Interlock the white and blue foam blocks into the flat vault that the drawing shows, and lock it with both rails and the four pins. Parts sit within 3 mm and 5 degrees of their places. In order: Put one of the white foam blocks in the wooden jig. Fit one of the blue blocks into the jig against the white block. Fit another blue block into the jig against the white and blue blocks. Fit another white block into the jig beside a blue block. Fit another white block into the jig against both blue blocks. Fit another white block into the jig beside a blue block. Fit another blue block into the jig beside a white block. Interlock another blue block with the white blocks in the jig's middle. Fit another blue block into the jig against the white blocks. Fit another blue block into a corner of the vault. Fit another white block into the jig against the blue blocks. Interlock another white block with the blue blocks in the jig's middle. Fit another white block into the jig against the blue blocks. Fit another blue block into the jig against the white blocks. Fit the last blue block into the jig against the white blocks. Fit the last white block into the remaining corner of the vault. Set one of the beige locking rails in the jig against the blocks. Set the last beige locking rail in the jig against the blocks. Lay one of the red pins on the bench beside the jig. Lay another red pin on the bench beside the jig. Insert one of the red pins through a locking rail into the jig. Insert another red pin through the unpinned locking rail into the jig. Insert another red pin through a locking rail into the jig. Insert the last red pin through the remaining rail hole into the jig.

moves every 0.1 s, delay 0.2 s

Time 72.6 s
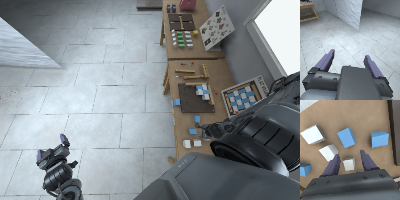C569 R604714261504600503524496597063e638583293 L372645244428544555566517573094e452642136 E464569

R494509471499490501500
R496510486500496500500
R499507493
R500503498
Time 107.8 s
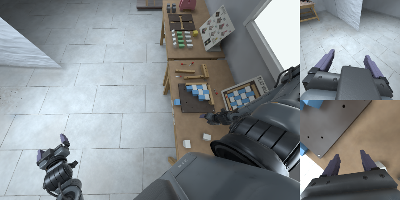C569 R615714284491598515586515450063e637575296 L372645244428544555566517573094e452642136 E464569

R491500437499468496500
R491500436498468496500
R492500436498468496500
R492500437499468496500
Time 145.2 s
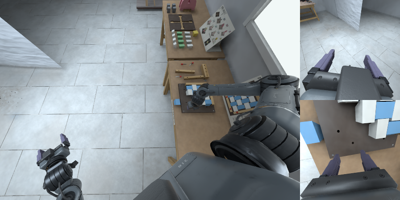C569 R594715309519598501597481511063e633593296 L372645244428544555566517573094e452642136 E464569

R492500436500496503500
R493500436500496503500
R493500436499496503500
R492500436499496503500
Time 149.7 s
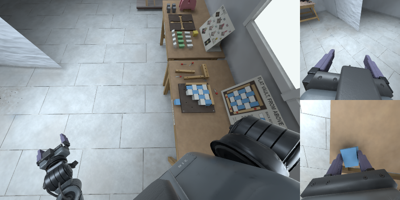C569 R578724179500600499593500537047e627627230 L372645244428544555566517573094e452642136 E464569

R504481530500510500500
R506491546500515500500
R507498557501520500500
R507500561500522500500
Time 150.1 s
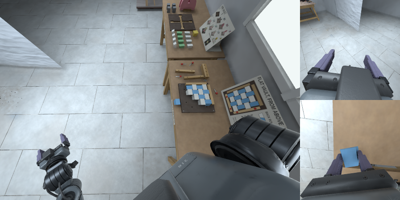C569 R579712184500600500595500531047e632622235 L372645243428544555566517573094e452642136 E464569

R507500562500522500500
R508500563500522500500
R508500563500522501500
R508500563500522501500
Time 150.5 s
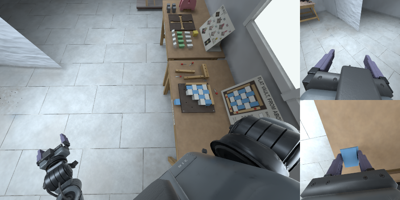C569 R582711209500600500600500501047e639614256 L372645244428544555566517573094e452642136 E464569

R508500562499522500500
R507500562499522500500
R508500563499523500500
R508500562499523500500
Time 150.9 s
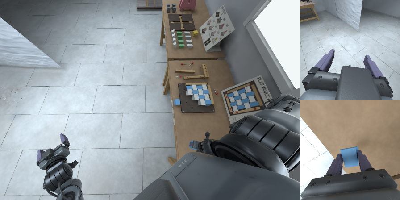C569 R586711240500600501594500465047e641598279 L372645244428544555566517573094e452642136 E464569

R509500562499522500500
R508501562500522500500
R508500562500523500500
R508500562499523500500
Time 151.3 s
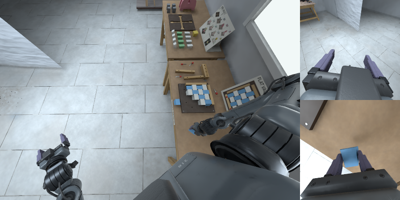C569 R589711264499600500579501439047e637584293 L372645244428544555566517573094e452642136 E464569

R508500563499523500500
R508500563500522499500
R508500562500522499500
R507501561500522500500
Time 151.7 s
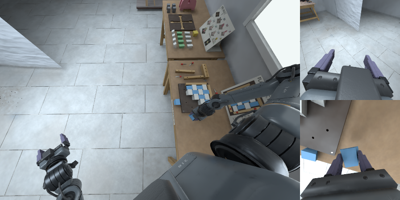C569 R593711296499600500550500413047e635577298 L372645244428544555566517573094e452642136 E464569

R507500560501521500500
R507500553501519500500
R506501543500515500500
R503505528500510500500
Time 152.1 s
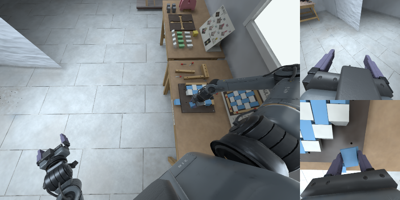C569 R596711323500600500519500402047e634581299 L372645244428544555566517573094e452642136 E464569

R501508515500505499500
R501506506500502499500
R500502502
hold
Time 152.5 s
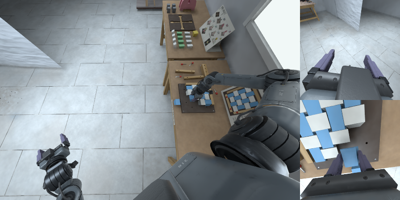C569 R598713336500600500502500400047e632589299 L372645244428544555566517573094e452642136 E464569

R500501500
hold
hold
R501506500
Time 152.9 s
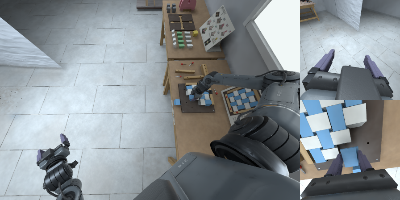C569 R598714337500600500502500400047e632590299 L372645244428544555566517573094e452642136 E464569

R501513500
R501519499
R501521499501501500500
R502516500
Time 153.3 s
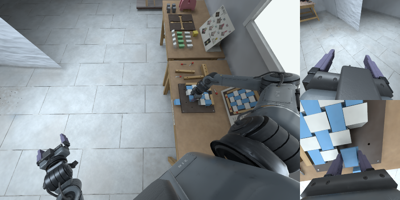C569 R598717337500600500502500400047e631593298 L372645244428544555566517573094e452642136 E464569

R502510500501500500514
R502505501500500500508
R501502500
hold
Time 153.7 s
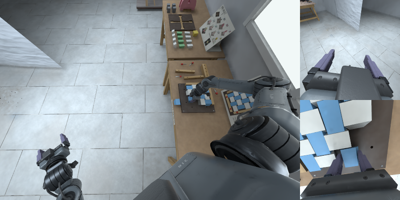C569 R599724337500600501501501400047e630598297 L372645244428544555566517573094e452642136 E464569

R500499500502500500500
R500495501510500500500
R500492501517500500500
R500492500517500501500
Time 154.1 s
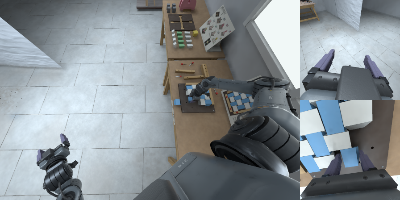C569 R599724337500600501501501400055e630598297 L372645244428544555566517573094e452642136 E464569

R499494502513500501500
R499496510508500500500
R500498516
R500500513
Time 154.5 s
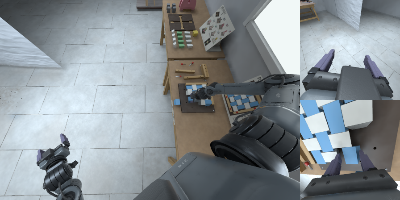C569 R599721337500598522501522402055e634590296 L372645244429544555566517573094e452642136 E464569

R500500507
R499493502
R499486500500498500508
R497487498499494499500
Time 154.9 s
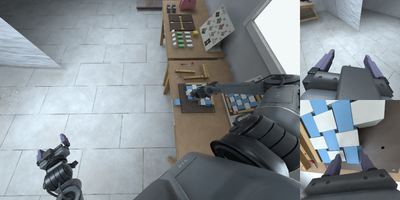C569 R599720342500597526501526403055e634591296 L372645244428544555566517573094e452642136 E464569

R492492496498488499500
R486496495498480498500
R482498494497474496500
R479499493496468495500
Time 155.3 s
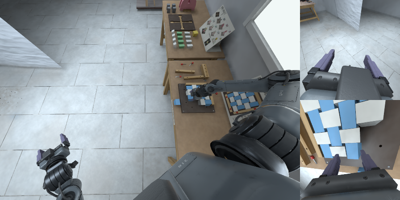C569 R597715341498597525511525404063e634586297 L372645244428544555566517573094e452642136 E464569

R477500492496465495500
R477500491495464495500
R478500491495464495500
R478499491495464495500
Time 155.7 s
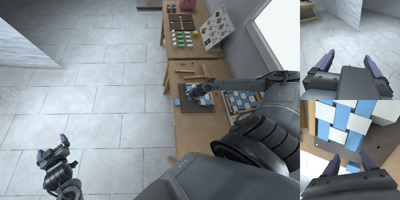C569 R588715339495598518555518418063e633589298 L372645244428544555566517573094e452642136 E464569

R478499491495464495500
R478499492496465496500
R479500493496467496500
R483501493496472496500
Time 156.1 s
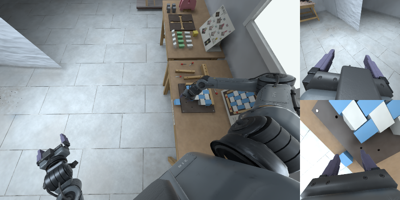C569 R580714335495599509588509452063e629595299 L372645244428544555566517573094e452642136 E464569

R486503495497479497500
R489507496499488498500
R490509497500494499500
R493507498
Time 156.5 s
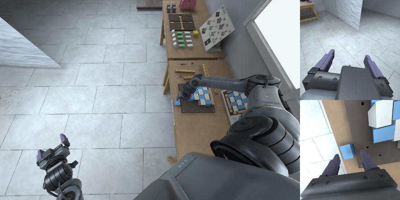C569 R571715332499600501600501500063e624601301 L372645244428544555566517573094e452642136 E464569

R497503499
hold
hold
R500506500499500500500
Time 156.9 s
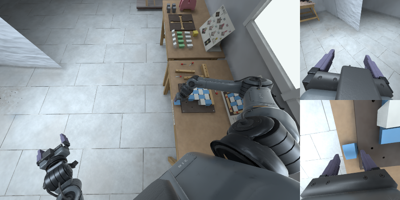C569 R568718331500600501600500505063e622605302 L372645244428544555566517573094e453642136 E464569

R499511499
R499516499
R499520500
R499517499
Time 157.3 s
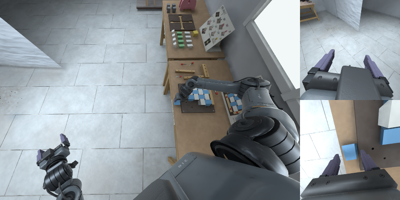C569 R567720331500600500600500505063e620607301 L372645244428544555566517573094e452642136 E464569

R499510499500500500460
R500506500500500500460
R500504501500500500460
hold
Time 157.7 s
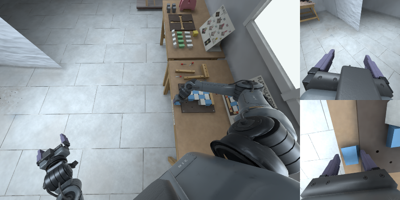C569 R567727330500600500600500505063e618611300 L372645244428544555566517573094e452642136 E464569

R500500500500500500460
R500500500500500500490
R500500500500500500490
R500500500500500500490
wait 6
R500492500
R500482500
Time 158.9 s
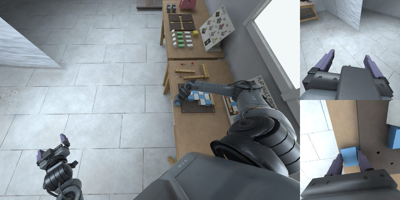C569 R567728330500600500600500505046e617612300 L372645244428544555566517573094e452642136 E464569

R501471500
R502465500500501500500
R506469500500506500500
R512479498500513500500
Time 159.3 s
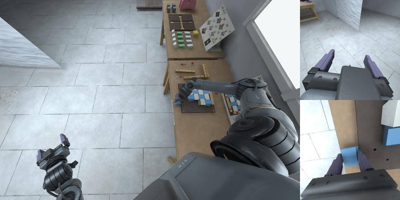C569 R567721330500600500600500505046e620607301 L372645244428544555566517573094e452642136 E464569

R519489497500520500500
R525496496499527500500
R529499496500532500500
R533500496500534500500
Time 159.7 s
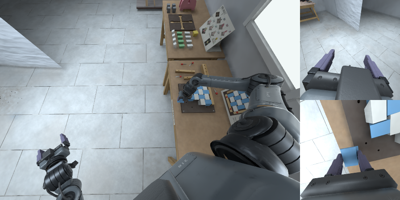C569 R572711330500600500599500486046e626598301 L372645244428544555566517573094e452642136 E464569

R534501495500535500500
R533500496500535500500
R533500495500535500500
R533500495500535500500
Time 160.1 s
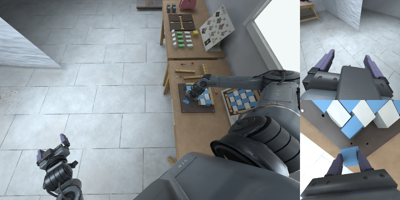C569 R586711328500600500580500440046e631589300 L372645244429544555566517573094e452642136 E464569

R533500496500535500500
R532500496500533500500
R527500496500528500500
R520500497500521500500
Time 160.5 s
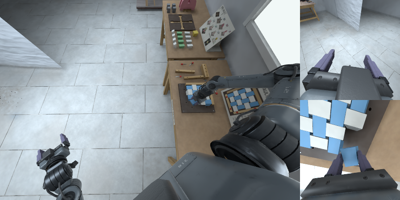C569 R599711326500600500544500410046e634579299 L372645244429544555566517573094e452642136 E464569

R512504499500513500500
R506508499500507500500
R502507499500503500500
R501503499500501500500
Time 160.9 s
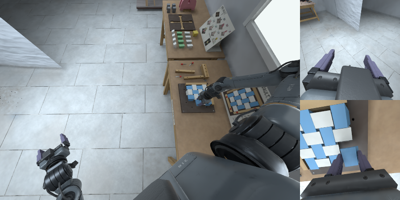C569 R610711325500600500505500400046e634575300 L372645244428544555566517573094e452642136 E464569

hold
hold
hold
R500506501
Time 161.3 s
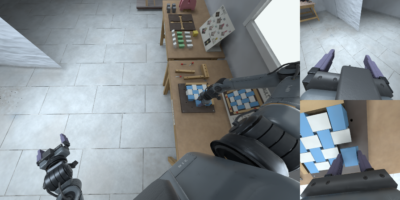C569 R611713324500600500502500400046e635576299 L372645244428544555566517573094e452642136 E464569

R501513501500501500500
R501520499
R501522499
R501517500
